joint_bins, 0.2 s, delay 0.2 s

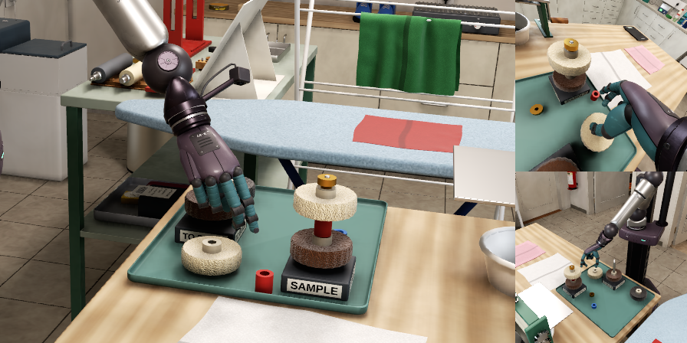R joints -34 35 -47 116 -11 11 86, 532 -108 106, 26 13 -96, 32 -95 -4, 56, tips 15 17 125, 24 101 125, 7 75 125, -10 40 66, -21 39 60. Torso joints 653. Camera 435 -1295 587, 10 94 -33, 99 -9 5

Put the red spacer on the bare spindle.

135 146 130 108 133 148 137 127 128 124 129 128 124 127 128 131 128 128 128 129 128 128 129 128
